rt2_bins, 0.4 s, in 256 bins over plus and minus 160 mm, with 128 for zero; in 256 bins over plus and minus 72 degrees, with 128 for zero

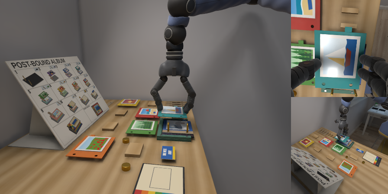R 604 -324 83, 1 0 -100, -93 -36 -1, 75, tips 0 -48 175, 15 50 178, -15 50 178. Base. Camera 347 365 295, 46 -85 -23, -88 -48 -1

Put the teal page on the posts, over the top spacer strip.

0 114 129 129 128 128 128 153 128 128 128 128 128 128 128 128 128 128 128 128
